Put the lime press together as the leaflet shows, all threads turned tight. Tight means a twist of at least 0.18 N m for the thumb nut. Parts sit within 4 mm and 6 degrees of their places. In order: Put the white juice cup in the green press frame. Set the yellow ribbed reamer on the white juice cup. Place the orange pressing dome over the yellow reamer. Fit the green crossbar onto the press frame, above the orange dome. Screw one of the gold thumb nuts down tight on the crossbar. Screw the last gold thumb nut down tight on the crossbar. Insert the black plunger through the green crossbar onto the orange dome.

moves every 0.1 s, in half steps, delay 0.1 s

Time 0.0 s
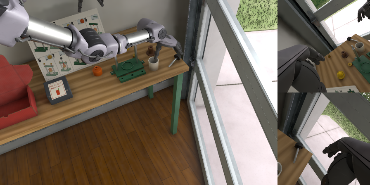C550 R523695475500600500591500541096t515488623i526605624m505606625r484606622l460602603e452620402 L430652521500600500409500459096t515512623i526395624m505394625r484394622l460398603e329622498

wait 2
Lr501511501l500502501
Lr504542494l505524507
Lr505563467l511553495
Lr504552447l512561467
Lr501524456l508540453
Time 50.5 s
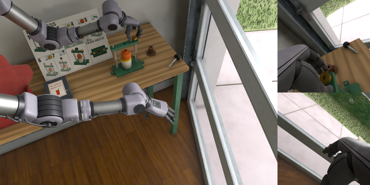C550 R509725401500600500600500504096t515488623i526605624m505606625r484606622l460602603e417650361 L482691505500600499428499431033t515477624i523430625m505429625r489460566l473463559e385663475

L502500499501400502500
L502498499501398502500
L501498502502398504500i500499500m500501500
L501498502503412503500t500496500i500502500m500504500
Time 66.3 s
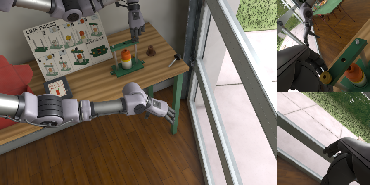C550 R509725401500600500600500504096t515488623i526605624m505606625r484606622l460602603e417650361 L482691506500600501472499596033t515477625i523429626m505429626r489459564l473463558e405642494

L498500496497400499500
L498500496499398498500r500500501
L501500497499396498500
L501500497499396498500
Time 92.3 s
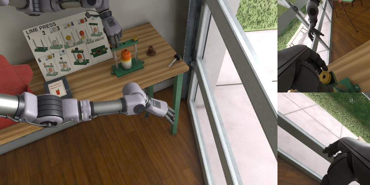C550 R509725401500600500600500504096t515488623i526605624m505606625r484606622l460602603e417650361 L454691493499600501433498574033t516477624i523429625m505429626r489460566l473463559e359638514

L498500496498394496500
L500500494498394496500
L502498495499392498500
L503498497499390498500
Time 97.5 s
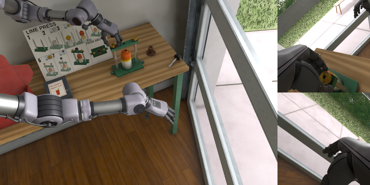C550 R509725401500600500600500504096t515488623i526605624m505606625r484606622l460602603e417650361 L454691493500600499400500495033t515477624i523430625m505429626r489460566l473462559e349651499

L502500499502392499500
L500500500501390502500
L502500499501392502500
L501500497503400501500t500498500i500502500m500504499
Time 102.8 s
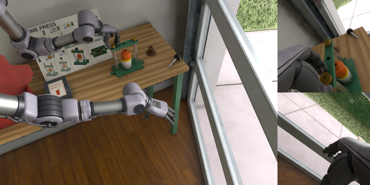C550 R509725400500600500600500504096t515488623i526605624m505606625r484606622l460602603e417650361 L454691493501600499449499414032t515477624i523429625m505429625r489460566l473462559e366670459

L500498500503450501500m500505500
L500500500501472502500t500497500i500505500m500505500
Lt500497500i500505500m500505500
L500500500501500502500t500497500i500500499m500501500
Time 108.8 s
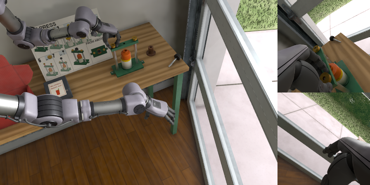C550 R509725400500600500600500504096t515488623i526605624m505606625r484606622l460602603e417650361 L455692493500600500406500466021t516472624i522436625m505436625r489460561l473462556e353664481

L498500501497602499500l500500498
L498500501497604499500t499485495r500499497l500499498
L499500503498602501500
L500500504500602500500
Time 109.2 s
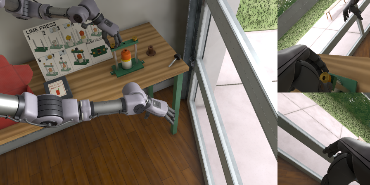C550 R509725401500600500600500504096t515488623i526605624m505606625r484606622l460602603e417650361 L454692493500600501413499549020t516472624i522436625m505436625r488459557l473462553e353639512

L500498504500602500500t500485496r500499499l500499498
L500498504498602501500
L502498504498606501500
L502498504500602500500
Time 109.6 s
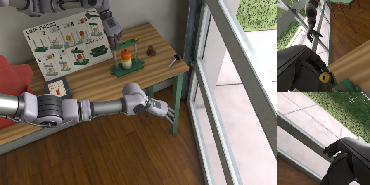C550 R509725400500600500600500504096t515488623i526605624m505606625r484606622l460602603e416650361 L454692493500600500462500593021t516471624i522436625m505436625r488458556l472461551e365640512

L503498501500578500500
L503498501501554502500t500489497i499507498m500506498r500499500l500499500
L503498501501530502500t500496499i500502499m500502499r500499500
L503498501500512500500t500501500i500499500m500499500r500501500l500501500
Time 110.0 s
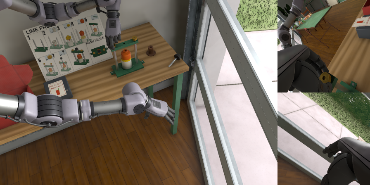C550 R509725400500600500600500504096t515488623i526605624m505606625r484606622l460602603e417650361 L454692493500600500514500599021t516472624i522436625m505436625r488457556l472460551e383648500

L501498502500504500500r500501500l500501500
Li500499500m500499500
Lt500501500m500499500
Lt500503500i500497500m500497500
Lt500504500i500496500m500496500
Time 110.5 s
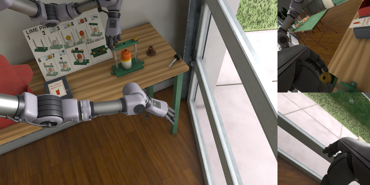C550 R509725401500600500600500504096t515488623i526605624m505606625r484606622l460602603e417650361 L454691493501600500516500599025t516474624i522433625m505433625r488458556l473461551e383648500

Lt500503500m500497500
L500500500500480500500m500498500r500501504l500501504
L500502500500440500500r500502506l500501505
L498502501500410500500t499500500r500502506l500500506
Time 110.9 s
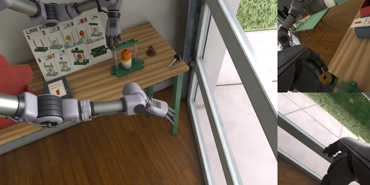C550 R509725400500600500600500504096t515488623i526605624m505606625r484606622l460602603e417650361 L454691493501600500510500600032t516477624i523430625m505430625r488458557l473461552e382648501

L497500499500400500500r500501506l500500505
L499498498499398498500
L499500498499398498500
L498500496497398499500r500500501
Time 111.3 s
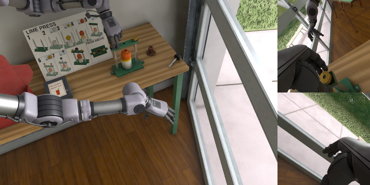C550 R509725401500600500600500504096t515488623i526605624m505606625r484606622l460602603e417650361 L454692493499600501442499582032t515477624i523429625m505430625r489460565l473462559e362639513

L500498494498400496500r500500501
L502498495498396496500
L501500497499396498500
L501500497502396499500
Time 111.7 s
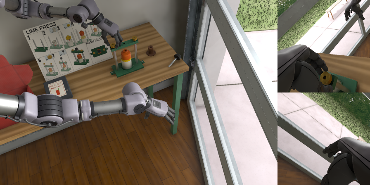C550 R509725401500600500600500504096t515488623i526605624m505606625r484606622l460602603e417650361 L454691493500600499401500510032t515477624i523429625m505430625r489460566l473462559e349649501

L502498499502394499500
L501498497502396499500
L500500500501396502500
L499500498501398502500
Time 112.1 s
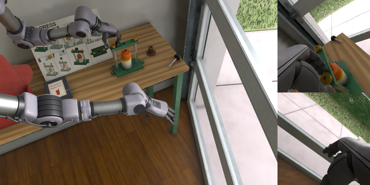C550 R509725401500600500600500504096t515488623i526605624m505606625r484606622l460602603e417650361 L454691493501600499416500445032t515477624i523429625m505430625r489460566l473462559e355665477

L502500499501396502500
L501500497501412502500t500498501i500504500m500503500
L502498499503448501500t500496501i499505500m500505500
L500500500503478501500t500496500i499505500m500505500
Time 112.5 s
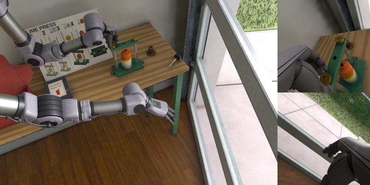C550 R509725400500600500600500504096t515488623i526605624m505606625r484606622l460602603e417650361 L455691493501600499477499403030t515476624i522431625m505431625r489460566l473462559e373670454

Lt500494500i499506500m500505500
Lt500494500i499506500m500505500
Lt501495499i500503499m500503499
Lt502481494i499509497m500509496r500499498l500500499
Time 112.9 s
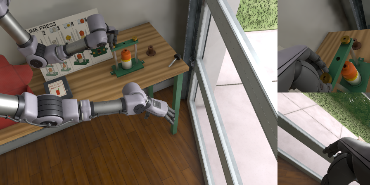C550 R509725401500600500600500504096t515488623i526605624m505606625r484606622l460602603e417650361 L455691493501600500483500402023t515473625i522435626m505435626r489460566l473462559e374670454

L499502498499518503500t504468486i499516493m500515492r500500497l500500497
L498500501501554502500t504463483i498519492m500517491
L498500501500582500500i498520492m500519491r500500497
L498500501499592498500m500518492r500500497l500500498
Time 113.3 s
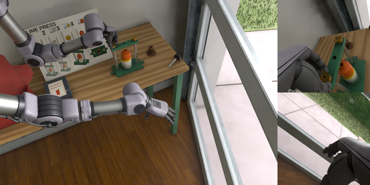C550 R509725400500600500600500504096t515488623i526605624m505606625r484606622l460602603e417650360 L455691493500600500450500413019t515470624i522436625m505436625r489460563l473462556e366670460

L499498503499596498500l500500498
L498498501500598500500t504464484r500500497l500500498
L499500503500596500500l500499498
L499500503499594498500
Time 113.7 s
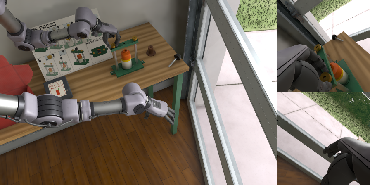C550 R509725401500600500600500504096t515488623i526605624m505606625r484606622l460602603e417650360 L454691493500600500409500459019t515470624i522436625m505437625r489460560l473462554e354665478

L499498503499596498500r500499498l500499498
L499500503498596501500
L501500502498596501500
L499500503498596501500r500499499l500499499
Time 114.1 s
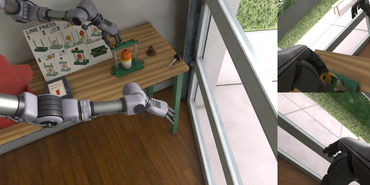C550 R509725401500600500600500504096t515488623i526605624m505606625r484606622l460602603e417650361 L454691493500600501407499537019t515470624i522436625m505437625r488459557l472461552e351640511

L499500503499594498500
L501500502500594500500
L501498502498590501500r500499499
L500498500498580501500
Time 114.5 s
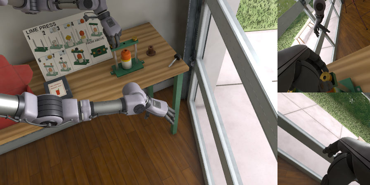C550 R509725401500600500600500504096t515488623i526605624m505606625r484606622l460602603e417650361 L454691493501600500452500588018t518470624i522436625m505438625r488458557l472460551e364640512

L500498500498568501500
L500498500500550500500t498465483
L497500499501530502500
L497500499501516502500t495465483i498521492m500515493
